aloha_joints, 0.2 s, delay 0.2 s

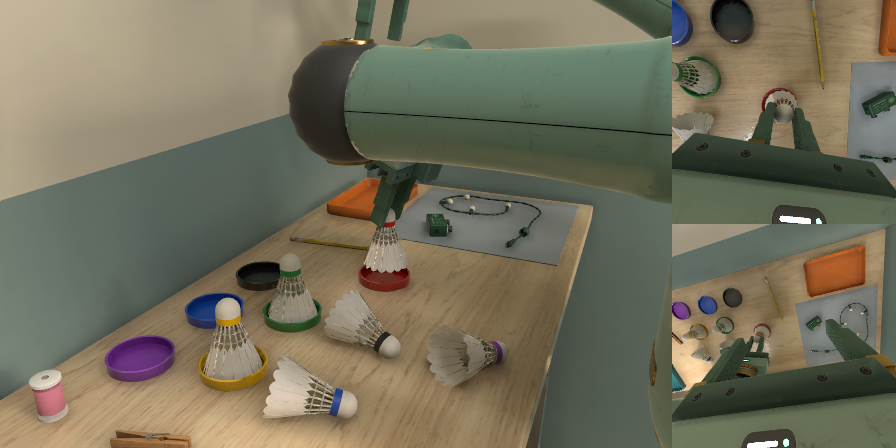R joints 131 39 -91 83 148 -127 91, 567 -235 335, 18 0 -98, -1 -100 -1, 110. L joints 100 -3 -91 88 100 -102 109, 499 -110 104, 33 -9 -94, -26 -97 0, 25. Torso joints 238. Camera 214 593 371, 43 -83 -35, -89 -46 -1
[1.752, -0.050, -1.585, 1.543, 1.747, -1.782, 1.901, 0.23, 2.278, 0.682, -1.592, 1.455, 2.578, -2.208, 1.581, 1.00, 0.238]

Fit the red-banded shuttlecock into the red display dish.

[1.732, -0.041, -1.595, 1.548, 1.721, -1.768, 1.895, 0.20, 2.278, 0.682, -1.592, 1.455, 2.578, -2.208, 1.581, 1.00, 0.238]
